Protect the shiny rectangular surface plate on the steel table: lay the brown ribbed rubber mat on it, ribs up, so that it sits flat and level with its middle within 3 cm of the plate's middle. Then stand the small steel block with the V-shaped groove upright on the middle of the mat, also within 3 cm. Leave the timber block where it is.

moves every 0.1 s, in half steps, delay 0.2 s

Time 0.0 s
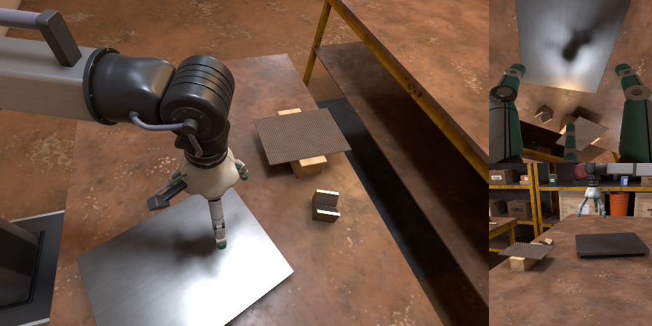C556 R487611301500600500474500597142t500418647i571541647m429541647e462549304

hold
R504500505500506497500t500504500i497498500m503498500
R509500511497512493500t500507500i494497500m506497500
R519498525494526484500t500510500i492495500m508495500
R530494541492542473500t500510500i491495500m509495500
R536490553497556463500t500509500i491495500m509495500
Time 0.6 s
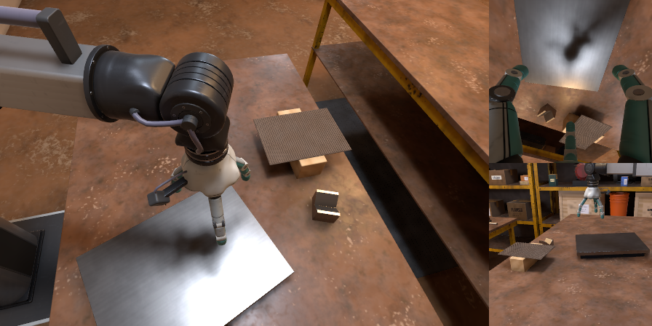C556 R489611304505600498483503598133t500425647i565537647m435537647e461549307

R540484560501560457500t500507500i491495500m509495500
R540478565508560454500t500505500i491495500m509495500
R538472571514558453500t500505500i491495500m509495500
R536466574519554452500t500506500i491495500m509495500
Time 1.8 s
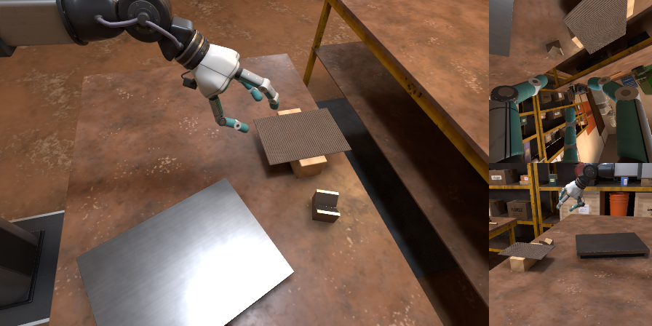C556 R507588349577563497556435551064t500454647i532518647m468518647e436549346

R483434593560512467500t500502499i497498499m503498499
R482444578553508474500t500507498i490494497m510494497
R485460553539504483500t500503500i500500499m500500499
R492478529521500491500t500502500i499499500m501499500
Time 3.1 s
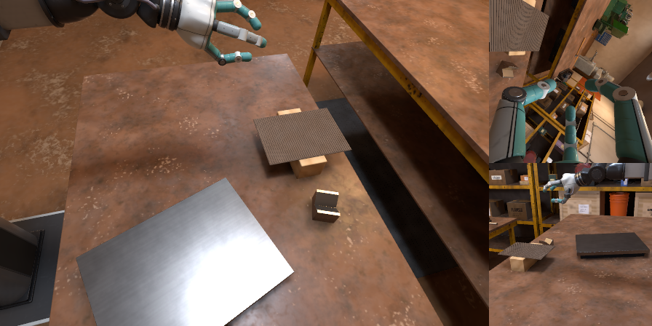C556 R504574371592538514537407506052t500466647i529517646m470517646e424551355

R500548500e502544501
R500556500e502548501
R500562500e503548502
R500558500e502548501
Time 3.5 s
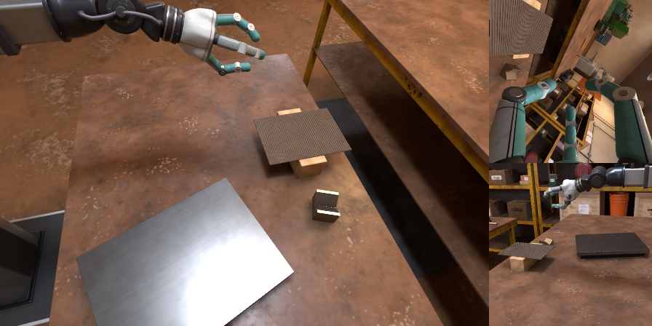C556 R504582371591538514538408506052t500466647i529517646m470517646e424560355

R500556500e502548501
R500552500e500548500
R500556500e502548501
R500554500e502548501
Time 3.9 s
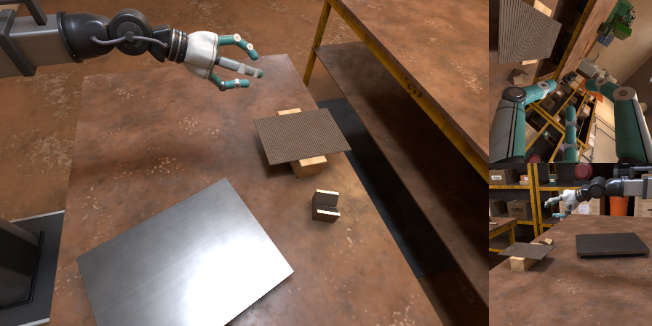C556 R504593371591539514539408506052t500466647i529517646m470517646e424570355

R500554500e500548500
R500554500e500548500
R500554500e500548500
R500554500e500548500
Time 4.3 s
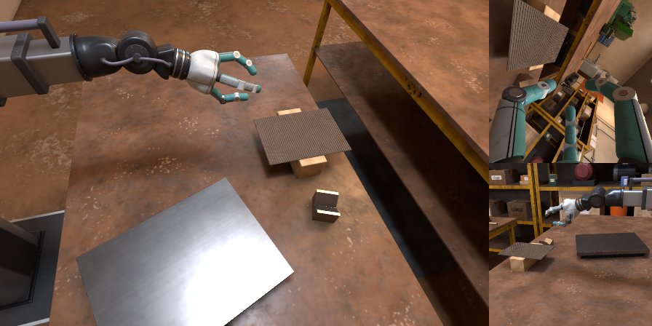C556 R504603372591539514539408506052t500466647i529517646m470517646e424580355

R500554500e500548500
R500554500e500548500
R500554500e500548500
R500554500e500548500
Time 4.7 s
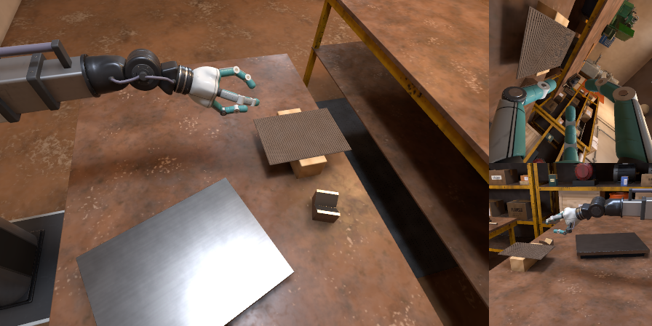C556 R504613372591539514539408506052t500466647i529517646m470517646e424590355

R500554500e500548500
R500552500e500548500
R500554500e500548500
R500554500e500548500
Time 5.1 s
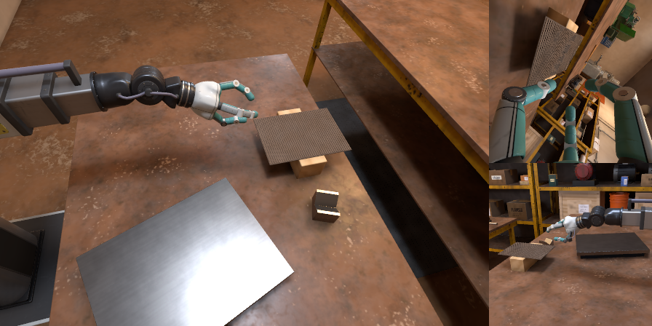C556 R504623372591539514539408506052t500466647i529517646m470517646e424600355

R500554500e500548500
R500552500e500548500
R498552499e500548500
R500552500e500548500
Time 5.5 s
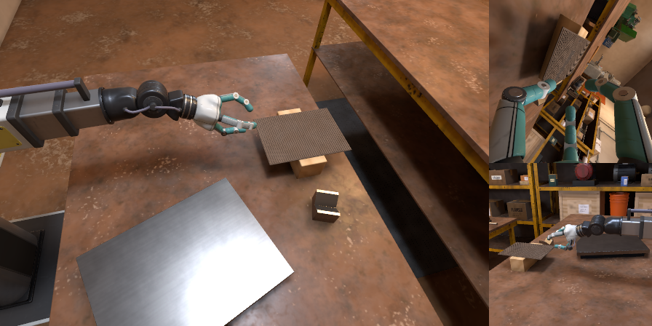C556 R504633372591539514539408506052t500466647i529517646m470517646e424610355

R501552498e500548500
R500550500e500548500
R500542500e497548500
R500532500e497538500
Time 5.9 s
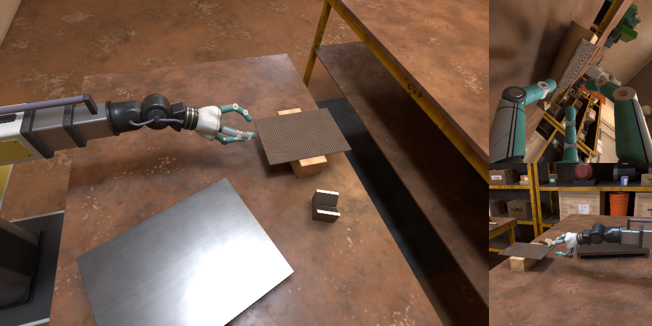C556 R504643371591539514538408506052t500466647i529517646m470517646e424620355

R500522500e499526502
R500512500e499512502
hold
hold
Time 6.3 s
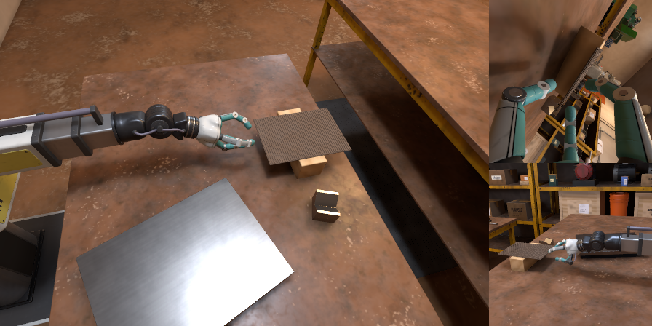C556 R504649371592538514537407506052t500466647i529517646m470517646e424626355

hold
R509500501
R521500505
R545500510
R560500513t500502500i499499500m501500500
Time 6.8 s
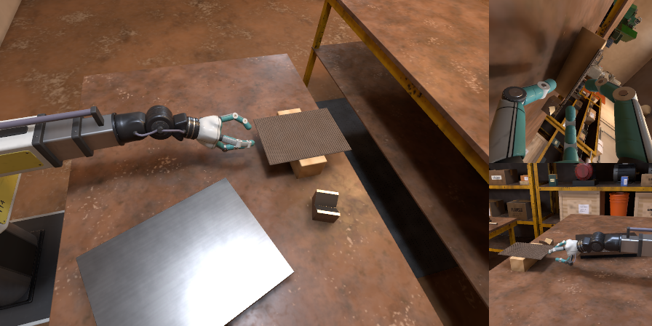C556 R505649372592538514537407506052t500466647i529517646m470517646e426626356

R567500513t500506500i496498500m504498500
R562500509t500509500i493496500m507496500
R554500506t500505500i492495500m509495500
R544500507t500505500i496498500m504498500
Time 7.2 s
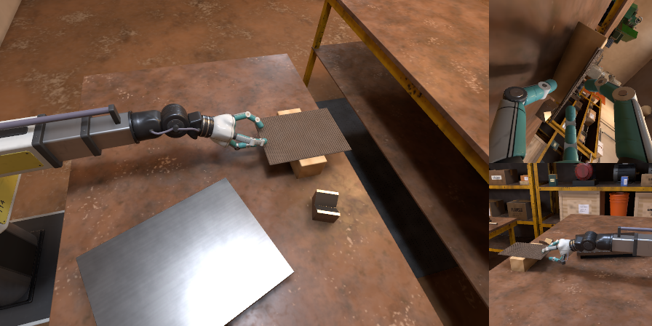C556 R516649374592538514537407506047t500470647i527516646m472516646e438626358

R531498505t500503500i496498500m504498500
R520500502t500506498i495497498m505497498
R510500500t500501500i499500500m500499500
R504500501t500502500i499499500m501499500
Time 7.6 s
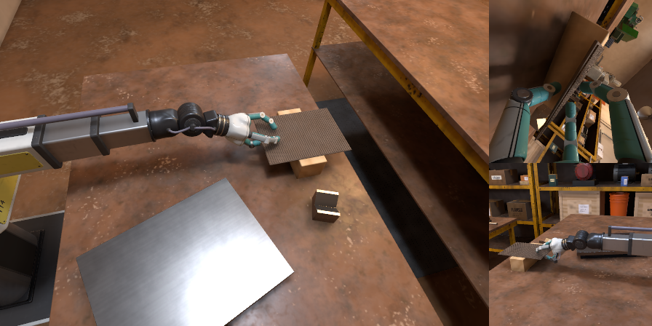C556 R524649375592538514537407506033t500476647i521512646m479513646e445626359

Rt500506498i493496497m507496497
Rt500502501i499499501m501500501
Rt500503501i498499501m502499501
Rt500502501i500500502m500500502
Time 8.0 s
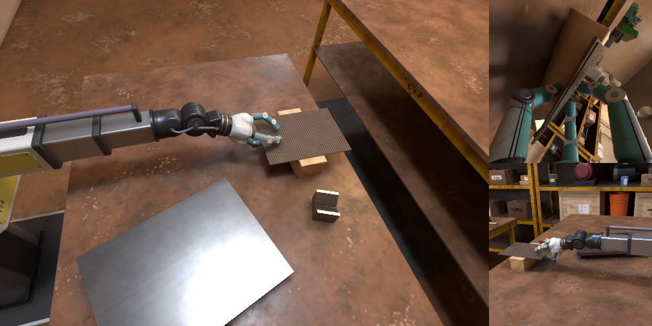C556 R525649375592538514537407506022t500481645i516510645m483510645e445626359

Rt500505500i497498501m503498501
Rt500505500i496498500m504498500
Rt500505500i496497500m504497500
Rt500505500i495497500m505497500
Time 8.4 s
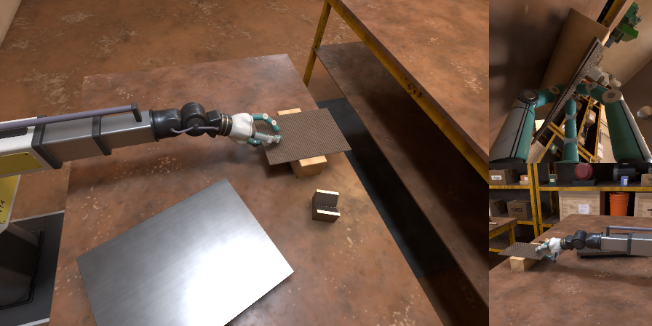C556 R525649375592538514537407506019t500485647i515509647m484509647e445626359

Rt500499500i496497500m504497500
Ri495497500m505497500
Rt500499499i494497499m506497499
Ri494496499m506496499
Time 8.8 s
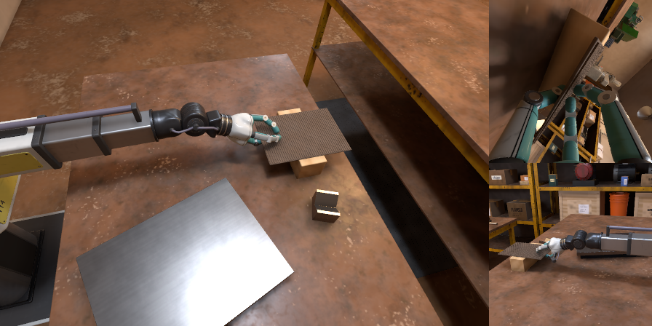C556 R525649375592538514537407506011t500486647i511507647m488507647e445626359

Ri494496499m506496499
Rt500506498i493495496m507495496
Rt500515493i483489487m517489487
Rt500522487i474484477m526484477
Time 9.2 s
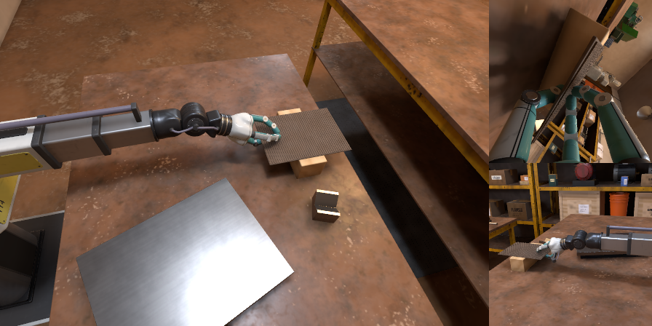C556 R525649375592537514537407506007t500485647i508506648m492506648e445626359

Rt500523486i473483476m526483476
Rt500523486i473483477m526483477
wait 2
R500494500500500497500
R503484500501500491500
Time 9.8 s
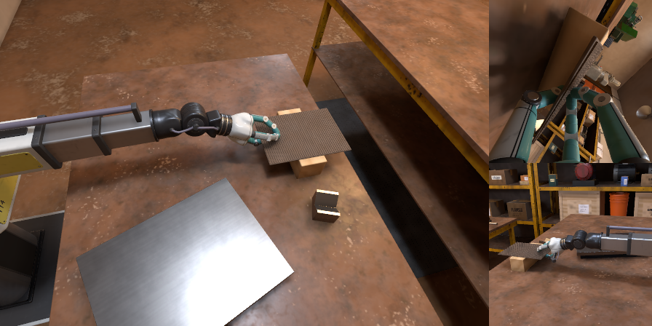C556 R525649375592537514537407506003t500487646i505505646m495505646e445626359

R506470499503500485500i474483477
R510458500503502478500
R510448500504502473500
R507444500504500473500t500520488
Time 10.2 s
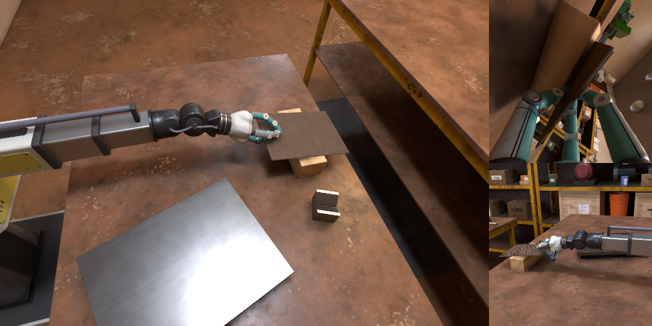C556 R527643375595528514527404504000t500490645i505504646m495505646e444626359

R501452496505502476500
R494462491503506482500
R488468482502510484500t500519489
R479472471499516487500
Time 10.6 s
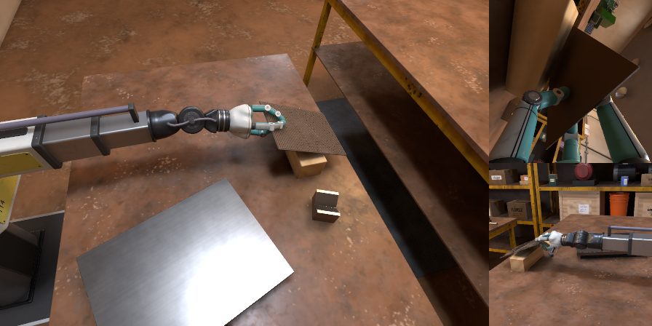C556 R527633375598512512512401501000t500490644i505505646m495505646e443626359

R460480445500530490500
R438488422501544496500
R421492407501552496500
R412494406500552497500
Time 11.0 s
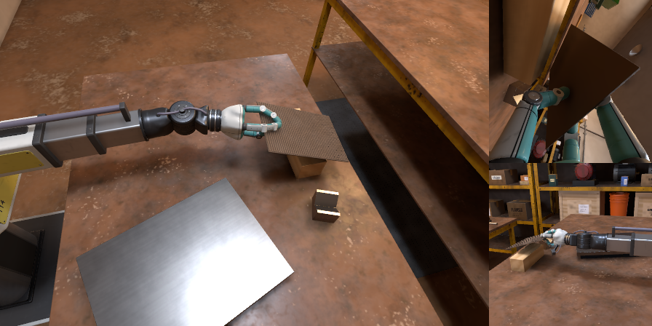C556 R520630364600506494506400500000t500490644i505505646m495505646e435626360

R407496410498550499500
R402498413500550500500
R397500420500550500500t500518489m526483477
R395500423500548500500
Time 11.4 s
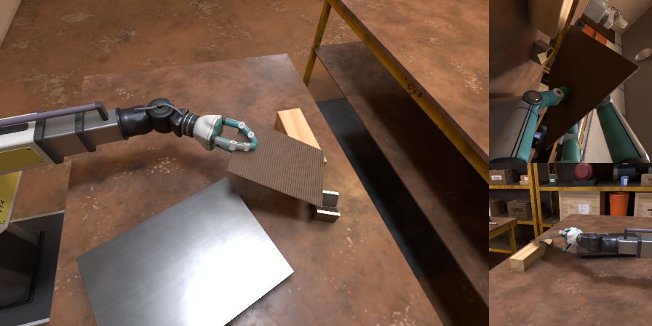C556 R502629345592505461505400498000t500490644i505505646m495505646e422626360

R390498430500546500500
R389498431500544500500t500518490
R386500436500544500500
R384500442500544500500
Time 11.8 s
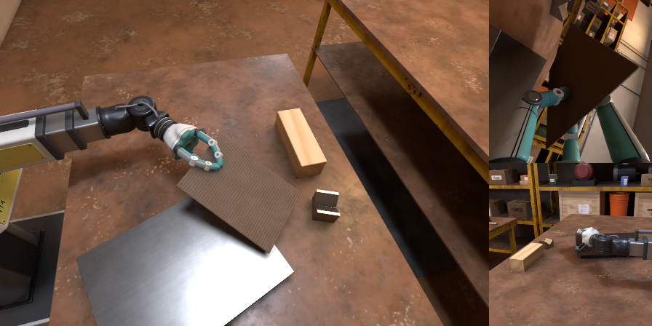C556 R480629330575505435504400496000t500490644i505505646m495505646e410626360

R387500449500542500500
R392500455499538502500
R417500466499530502500i473483476
R445500481499520502500
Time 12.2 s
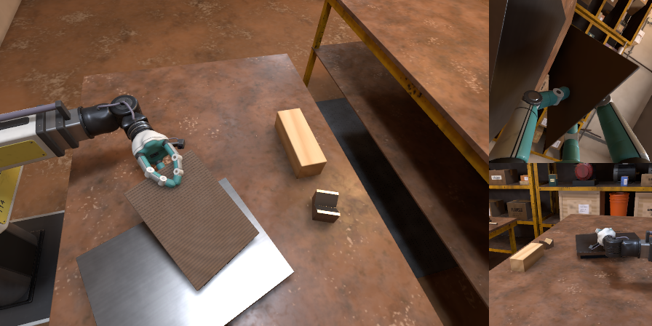C556 R457629319555505417502400495000t500490644i505504646m495505646e400626360

R474500492500510500500
Rm526483476
hold
hold
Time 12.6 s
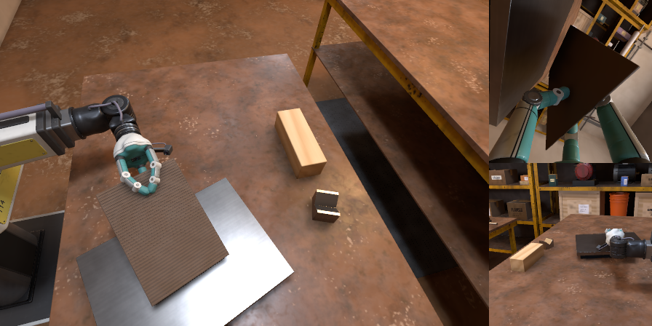C556 R449629316547506412502400495000t500490644i505504646m495505646e397626359

R500504500502500501500
R500512500505502503500
R498524503511502505500
R497536505514502508500
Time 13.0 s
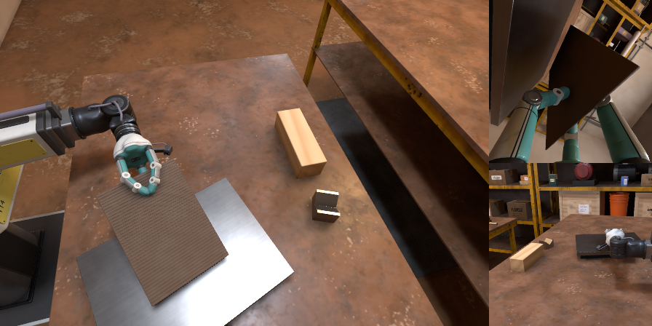C556 R449631316547508412504400493000t500490644i505504646m495505646e398626359

R494544508517502510500
R493546510521500512500t500517490
R494548513522500511500i474483477m525483477
R493548510522500511500t500518490i474484477
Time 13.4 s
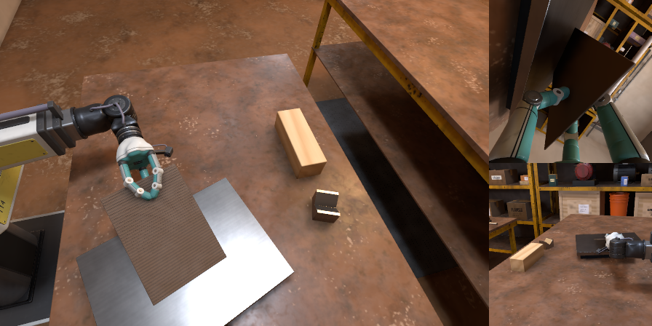C556 R448639317545521413510402481000t500490645i505504646m495505646e398626360

R497550508524500512500m525484478
R497546505524500512500
R498542503520500509500t500520488
R500536503516500509500t500523486
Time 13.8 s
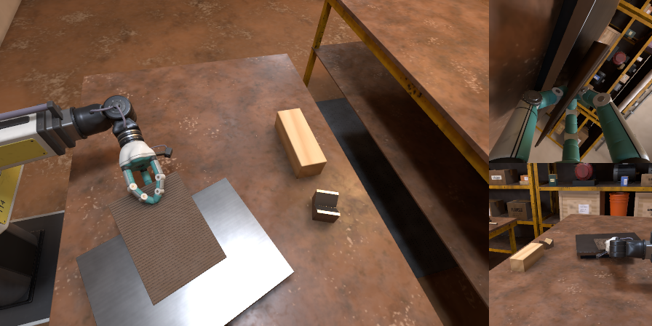C556 R447649319543537418517407467001t500487646i505504646m495504646e398626359

R502526501513500506500
R500518500511500505500t500524485i475484478
R500512500t500514491i485490487m515490487
Rt500496497i507502498m493502498
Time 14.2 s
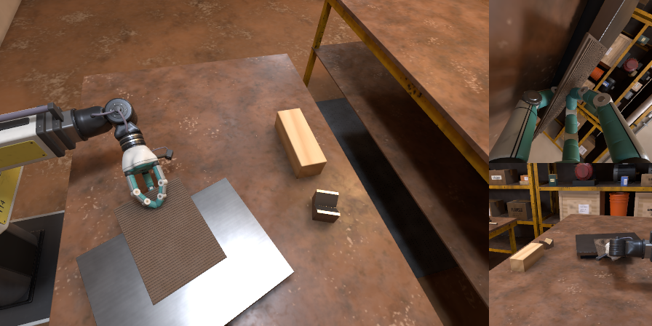C556 R447654320541545421520411460003t500486647i505505646m495505646e399626358

Rt500483499i521511501m478511501
Rt500480500i524512502m476512502
Ri521511502m479511502
Rt500494501i510505501m491505501
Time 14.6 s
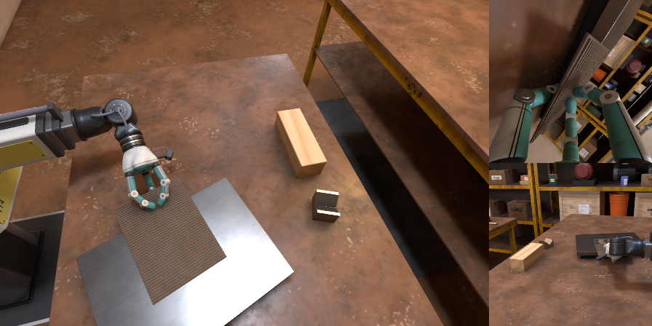C556 R447654320541547422521412458035t500471646i520512646m480512646e399626358

hold
R497500500t500501500
R493500507
R486500517i499500500
